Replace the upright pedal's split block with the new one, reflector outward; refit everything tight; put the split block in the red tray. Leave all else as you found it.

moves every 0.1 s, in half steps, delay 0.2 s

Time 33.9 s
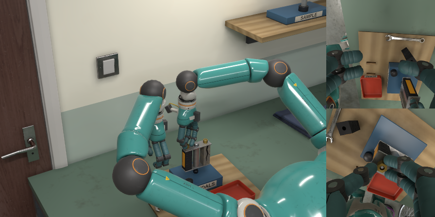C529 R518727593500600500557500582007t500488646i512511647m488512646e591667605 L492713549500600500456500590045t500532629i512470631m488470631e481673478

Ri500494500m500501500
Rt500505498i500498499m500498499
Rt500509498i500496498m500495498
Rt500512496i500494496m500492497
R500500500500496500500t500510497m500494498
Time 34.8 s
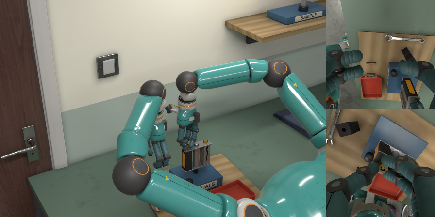C529 R518727593500600500540500592003t500490646i512509647m488510647e591668606 L492713549500600500456500590045t500532629i512470631m488470631e481673477

R504500501502384501500e499520517
R504500501500382503500t500508497m500494498
R506500502499382502500t500510496i500493497e499520517
R505500504500382500500t500510495m500493497
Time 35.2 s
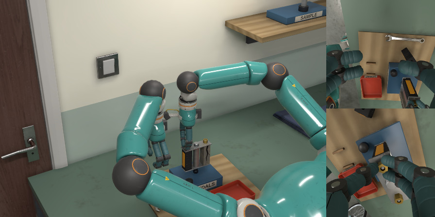C529 R519727593500600500469500595003t500490646i512509647m488510647e591673610 L492713549500600500456500590045t500532629i512470631m488470631e481673478

R502500504500382500500
R502500504500382500500e500520513
R502498504499382502500i500492497
R502498504500384503500
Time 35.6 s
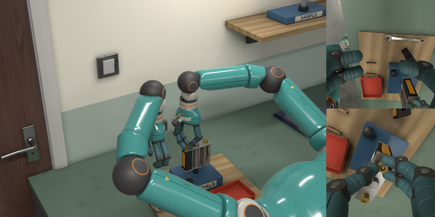C529 R519727593500600500407500538002t500490645i512509647m488510646e590678613 L492713549500600500456500590045t500532629i512470631m488470631e481673477

R501498506499384502500e494518508
R499498504500382500500
R498498503502382501500e495514503
R498498503500382503500
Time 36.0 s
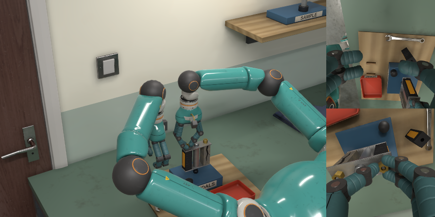C529 R519727594500600500416500445002t500490645i512509647m488510646e589682616 L492713549500600500456500590045t500532629i512470631m488470631e481673477

R498498503499382502500
R496498502500382500500e492516501
R497498500502382501500
R497498500500382503500e493514502
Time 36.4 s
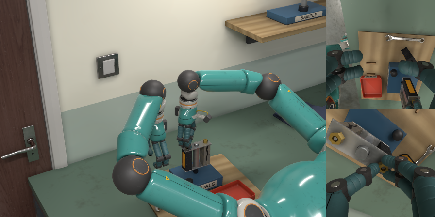C529 R519727594500600500488500401002t500490645i512509647m488510646e588686616 L492713549500600500456500590045t500532629i512470631m488470631e481673477

R497498500499382502500
R498498499500382500500e494508498
R500498497502384501500e498494496
R500498497502382501500t500509497i500493497e502492497
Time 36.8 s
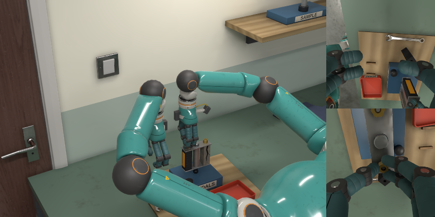C529 R518727594500600500559500419002t500490645i512509647m488510646e586689617 L492713549500600500456500590045t500532629i512470631m488470631e481673477

R500498497499382502500t500510496i500492497
R500498497499386502500i500493497e494512501
R500498497500406500500
R501500498502432501500
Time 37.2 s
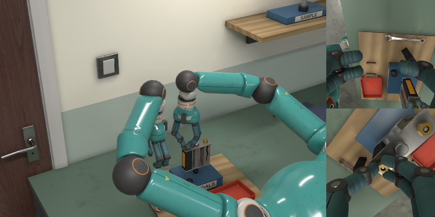C529 R518727594500600500600500491002t500490646i512509647m488510646e585689616 L492713549500600500456500590045t500532629i512470631m488470631e481673478

R501500498500464500500t500509496i500494498m500494498
R502498501500486500500t500507497i500495498m500495498
Rt500508497
Rt500509496i500494497m500494497
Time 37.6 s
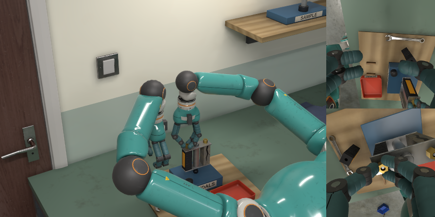C529 R518727593500600500597500524003t500490646i512509647m488510646e585691616 L492713549500600500456500590045t500532629i512470631m488470631e481673478

Rt500507497i500495498m500495498
Rt500503499i500498500m500498500
R502496501500504500500t500499500i500501500m500501500
R502494501500518500500t500498500i500502500m500502500e504488498
R502492501500538500500t500497500i500504500m500504500
R502494501500574500500t500496500i500505500m500505500
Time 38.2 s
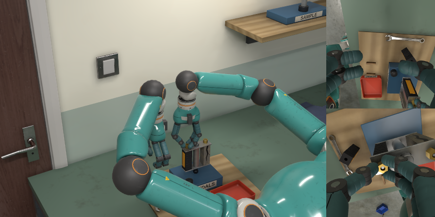C529 R518726593500600500598500518006t500488646i512510647m488511647e585690616 L492713549500600500456500590045t500532629i512470631m488470631e481673478

R502498501498604499500t500495499i500506500m500506500e506488499
R502500501500618497500m500503499
R502500501501622498500m500501500e510482497
R502502501501622498500
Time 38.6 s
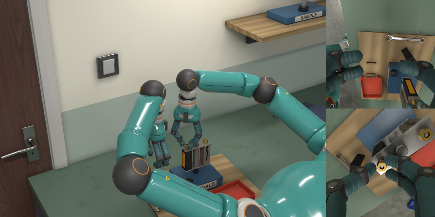C529 R518725594500600500593500463015t500484646i512515647m488516647e586687616 L492713549500600500456500590045t500532629i512470631m488470631e481673477

R502498501500622500500
R502498501500622500500t500501500e510482497
R502500501498622499500
R503500500498622499500e509478495
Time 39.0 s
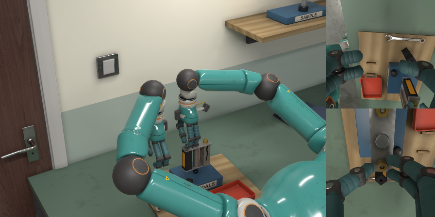C529 R518725594500600500528500404018t500482645i512517647m488516647e588684615 L492713549500600500456500590045t500532629i512470631m488470631e481673477

R503502500500622497500
R501500498501620498500
R501500498501622498500e506482492
R501500498500624500500
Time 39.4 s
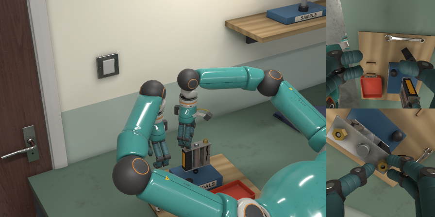C529 R519726594500600500435500424016t500483645i512517647m488516647e589680614 L492713549500600500456500590045t500532629i512470631m488470631e481673477

R501498498500624500500e509474489
R500500497498622499500
R500500497498622499500e507474485
R500502497501622498500
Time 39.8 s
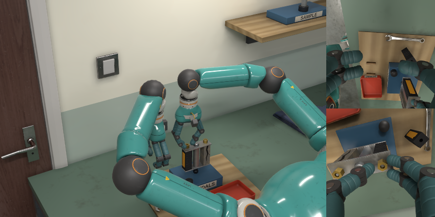C529 R519725594500600500400500504016t500483645i512517647m488516647e591675612 L492713549500600500456500590045t500532629i512470631m488470631e481673477

R498498499501620498500
R498500499500620500500e504476483
R498500499500622500500
R498500499500622497500
